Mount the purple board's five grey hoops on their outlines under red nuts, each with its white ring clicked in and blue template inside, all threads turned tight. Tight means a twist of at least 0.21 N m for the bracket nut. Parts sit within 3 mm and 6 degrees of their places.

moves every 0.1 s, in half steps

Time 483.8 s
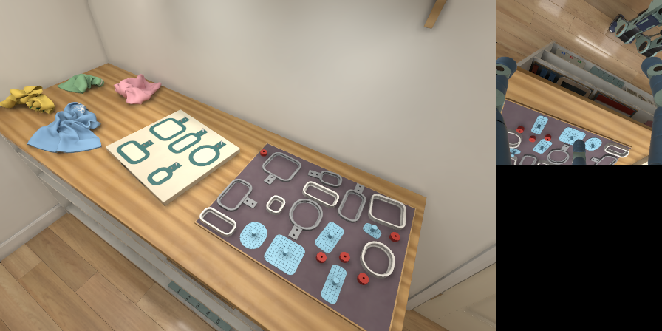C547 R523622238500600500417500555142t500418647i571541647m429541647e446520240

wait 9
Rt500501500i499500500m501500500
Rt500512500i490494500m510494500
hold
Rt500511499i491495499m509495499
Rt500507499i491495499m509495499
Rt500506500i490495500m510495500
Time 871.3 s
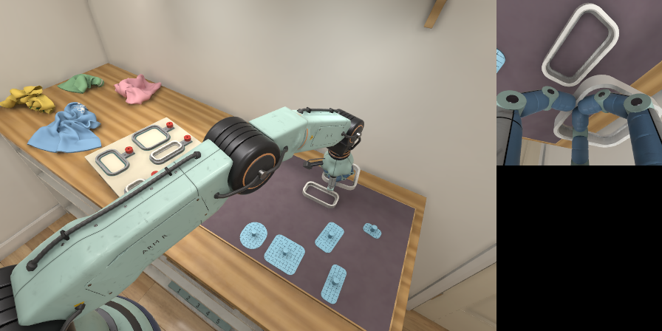C547 R579660384521597512540481590002t500487632i505504632m494505632e502577324

B500534500
B500532500
B500530500
B500527500
B500524500
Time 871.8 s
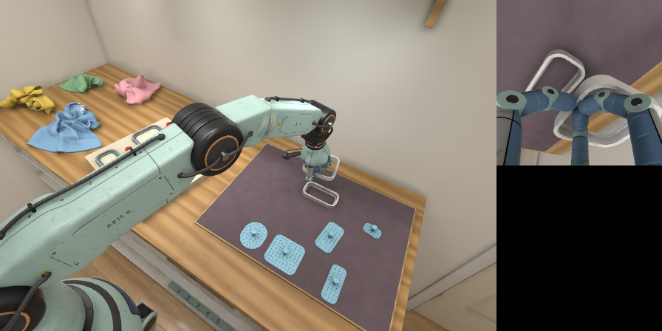C547 R564660393521597512540481590002t500487632i505504632m494505632e487577333

B500521500
B500517500
B500513501
B500509501
B500505500
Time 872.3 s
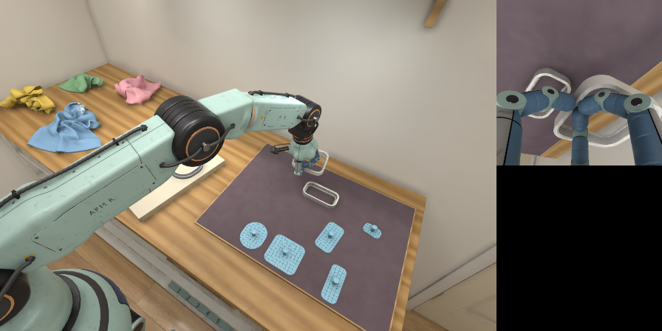C547 R557660398521597512539481590002t500487632i505504632m494505632e480577337

hold
hold
hold
hold
hold
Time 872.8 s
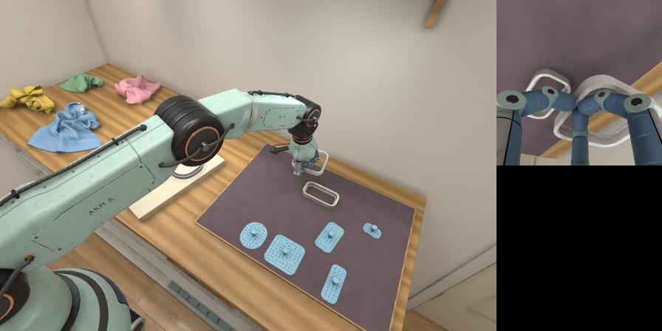C547 R557660398521597512540481590002t500487632i505504632m494505632e480577337

R489488502
R476478507500502500500
R450476515
R423482521500504500500
R398486528498506501500
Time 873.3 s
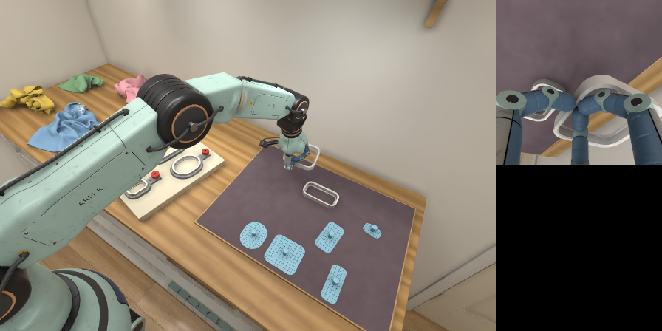C547 R546656401521597512541481589002t500487632i505504632m494505632e473565339

R386492531498506501500
R381496535499506503500
R382498532499508503500
R380500533498508501500
R378500534498506501500
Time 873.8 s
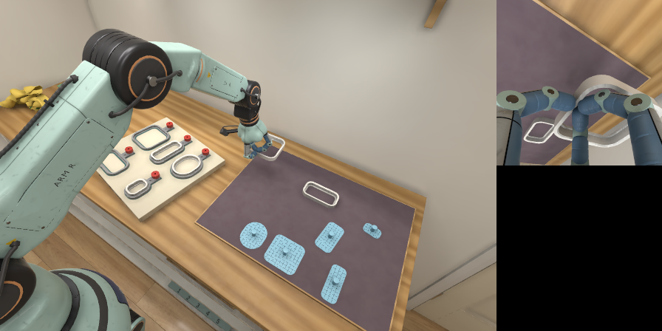C547 R514655410521597509547481586002t500487632i505504632m495505632e457551344

R380500533499506503500
R380498533501506502500
R381500535501506502500
R381500535499508503500
R382500532498508501500
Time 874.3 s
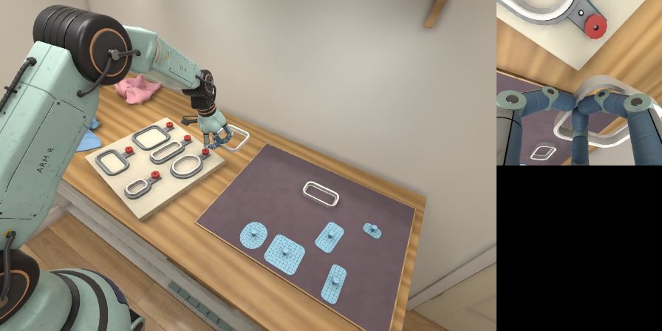C547 R481655420521597508553482583002t500487632i505504632m495505632e440546349

R382498532498506501500
R380498533499506503500
R381500535501506502500
R383500534500506500500
R380500533500506500500
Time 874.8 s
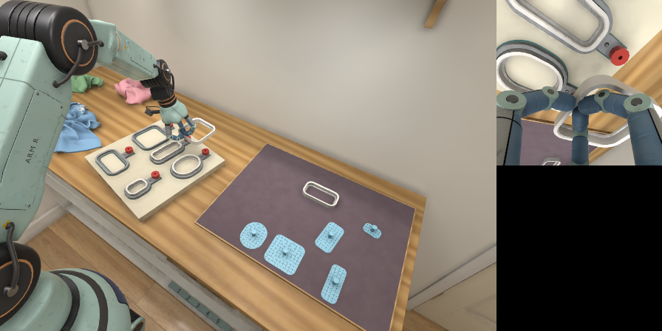C547 R448655429521598506558482579002t500487632i505504632m495505632e424546355

R380502533499506503500
R380500533499508503500
R382500532500508500500
R383504534500506500500
R384516533501506502500
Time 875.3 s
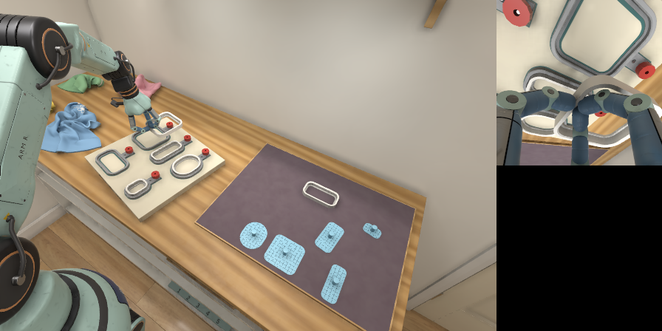C547 R415655439521598504564483575002t500487632i505504632m495505632e407553360

R394530529501506502500
R427550518
R465564509
R488556503
R498536501
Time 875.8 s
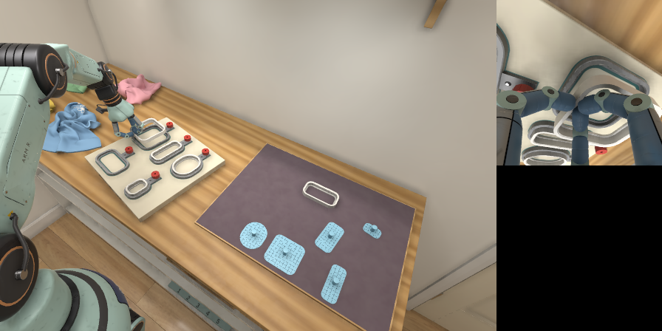C547 R398668443521598504566483573002t500487632i505504632m495505632e398567366

R500518500
hold
R502500499
hold
hold
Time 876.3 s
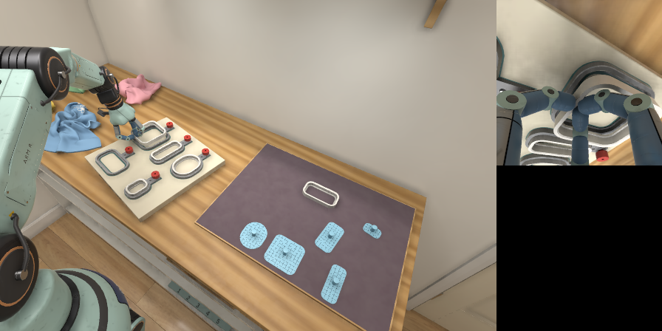C547 R398670443521598504566483573002t500487632i505504632m495505632e398568366

hold
R501502502497502499500
R504502502494502502500
R503502501
R500502500
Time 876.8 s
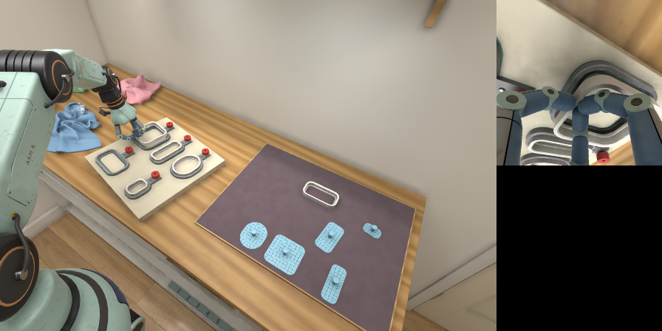C547 R398671444520598501566486573002t500487632i505504632m495505632e399570367

R500508500
R500514500
R500514500
R500510500
hold
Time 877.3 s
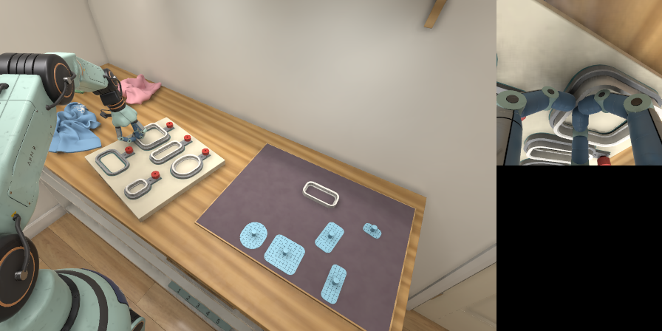C547 R398674444520598502567486573002t500487632i505505632m495505632e399572368

hold
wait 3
Rt500516488i481488480m519488480
Rt500507494i493494491m508494491
Rt500497499i507502498m494502498
Rt500493501i512505501m488505501
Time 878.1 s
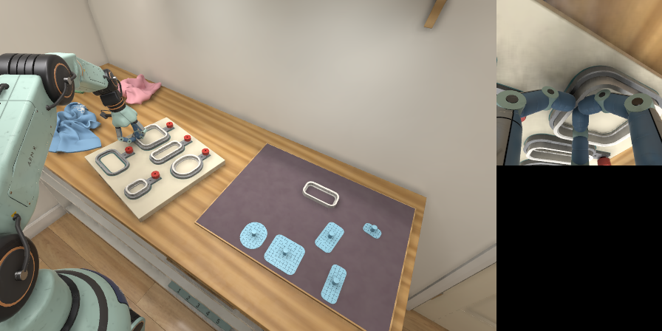C547 R398674444520598501566485573003t500487631i506505631m494505631e399572368

Rt500492501i511505501
Ri508504502
Rt500498500
Ri503501501
R500494500t500501500i502501501
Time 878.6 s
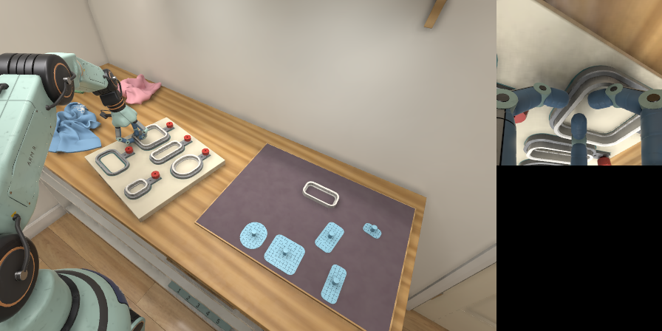C547 R398674444520598502566485573024t500479633i517510632m483509633e399572368

R500482500
R500474500t500489500i510506500m490506500
R500470500t500485506i520512513m480512513
R510474508501500504500t500472514i529517514m471517514
R528480520499500513500t500469513i524514510m475514510
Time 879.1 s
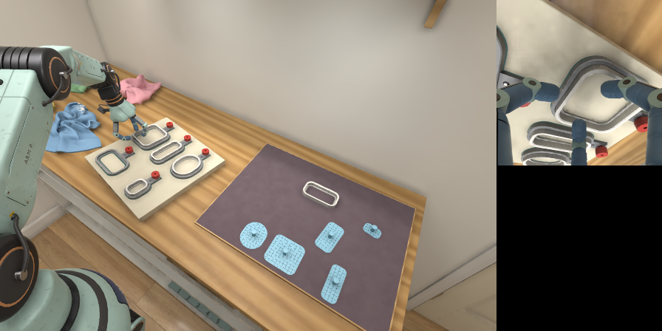C547 R399667444519598502567486573061t500464639i535520644m466520643e400568366

R543488529499500520500i517510503m482510503
R549498530499500523500
R544504526499502520500
R532508519500502514500
R517510510500500510500
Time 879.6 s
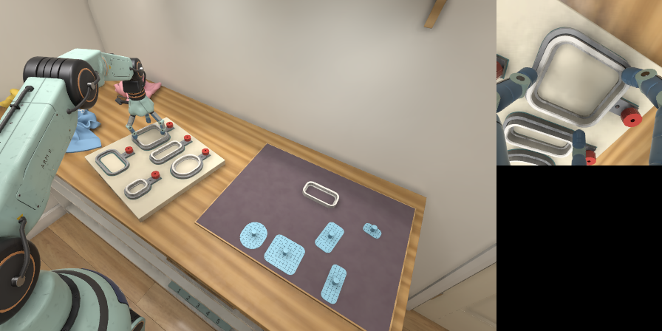C547 R410667451501600501568499573103t500440647i552530647m448530646e410575369

R505504504t500499500
R503502501
hold
R500500500
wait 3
R500506500
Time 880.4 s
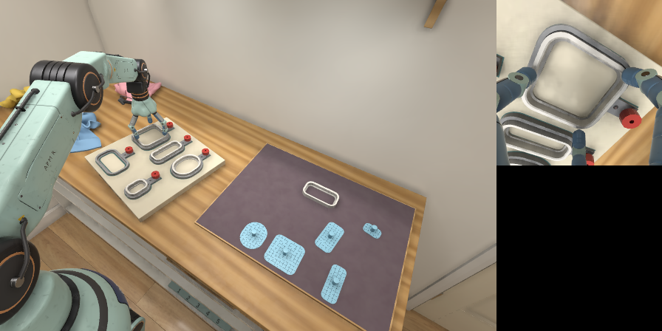C547 R410667451499600501568500573104t500440647i552530647m448530646e411576369

R500514500
R500518500
R500518500
R500522500
R500528500m501501501
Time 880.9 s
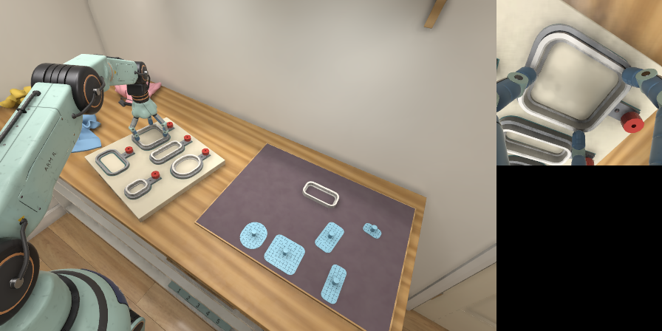C547 R410669452500600501568499573105t500439647i552530646m447529646e411578370

hold
Rt500501500
R502526499
hold
R502524499t500501500m502501503
R500508500
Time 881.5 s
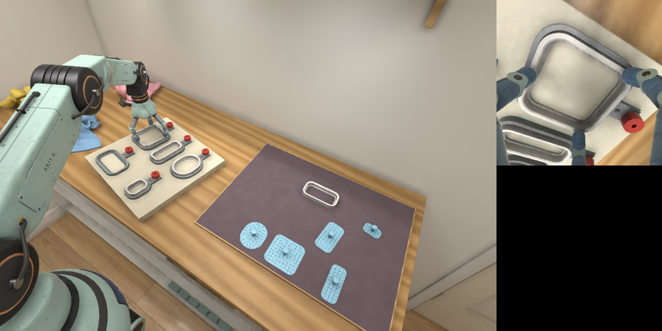C547 R410670451501600501568499573105t500440646i552530646m448530646e411578370

R503488498t500506500i494497500m508497502
R522460493t500512500i489494500m510494500
R544434482502498503500i489494500m508495499
R576446466503496501500t500508500i489494499m508494499
R604472454503496498500t500504500i490494494m510494494
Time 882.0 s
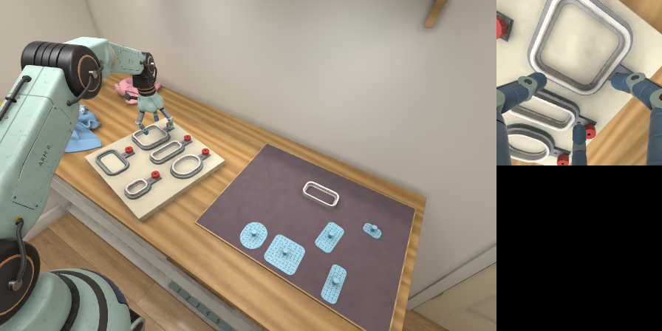C547 R423659446500600502567498574078t500452647i540523646m459524646e416565366

R619488448503496498500t500503500i490494491m510494492
R619494448503496498500t500510493i489493488m512494487
R618498446t500512490i490494491m510494490
R618500446501496497500t500512489i490494495m510494494
R618502449502494496500t500511492i491495498m509494498
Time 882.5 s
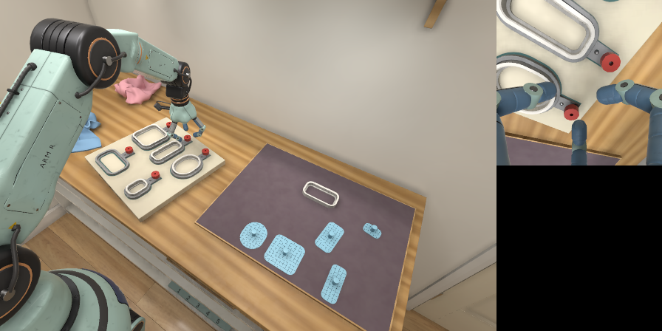C547 R456658431502600505564495577043t500466636i524514633m476514633e432553357

R619502448502496496500t500508495i495497499m505497499
R618500446502496496500t500506498i495497500m505497500
R618500446503496498500t500504499i497498500m504498500
R619500448505496497500t500506499
R618500449502496496500t500505498i496498498m504498498
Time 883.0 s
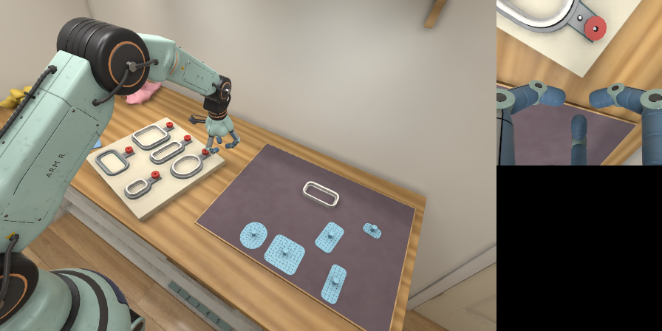C547 R489658416504599509560490579027t500476633i518510633m482510633e448550348

R617500448502496496500t500511494i487493491m512493491
R618500446502496496500t500502499i496498498m504498498
R618500446502496496500t500507497i491495494m509495494
R619502448504496495500t500497504i507504505m493504505
R619502448t500498503
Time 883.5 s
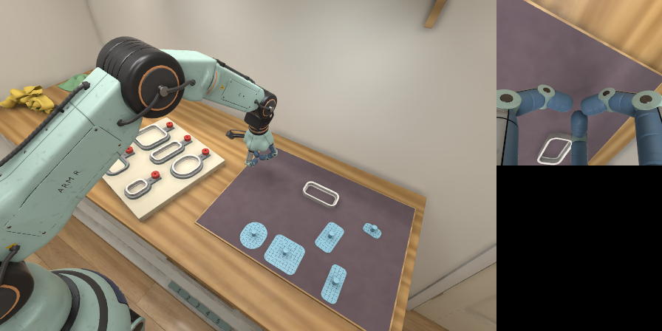C547 R522658401507599512557486581013t500483631i511507629m488507629e464553340

R619500448502498496500
R618502446504496495500i504502502
R618504446504496495500
R617510448502496496500
R613522450502496496500
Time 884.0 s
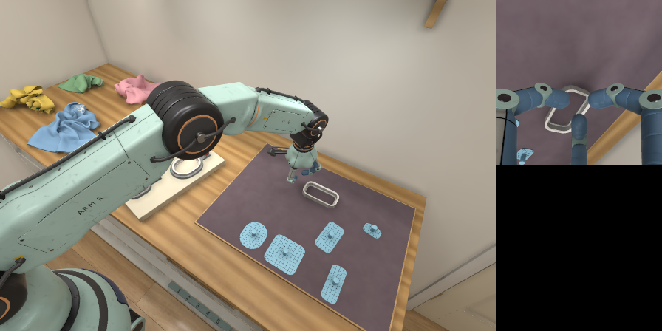C547 R554659387509599515553483583023t500480633i517510632m483510632e480567332

R591540460
R563554472503498498500
R534550486
R514536495501500497500
R502520499
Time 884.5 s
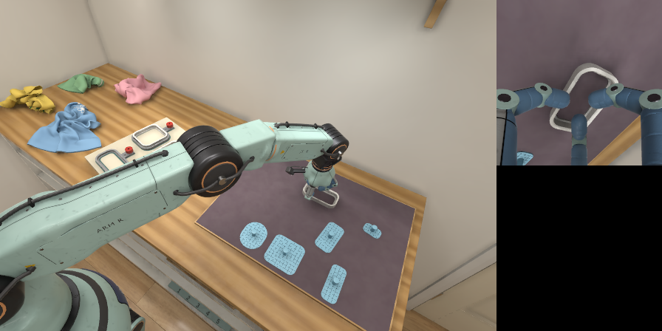C547 R566670381510598516552481583024t500480633i517510632m483510632e489586328

hold
hold
hold
R498512504
R496526505
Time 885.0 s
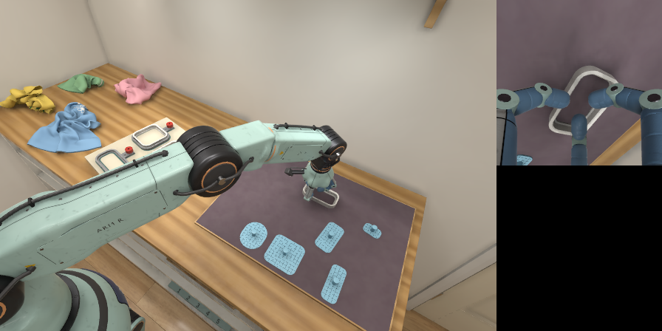C547 R566673382510598516552481583024t500480633i517510632m483510632e489587328

R495532503
R498530501
R500524500
R500518500
hold
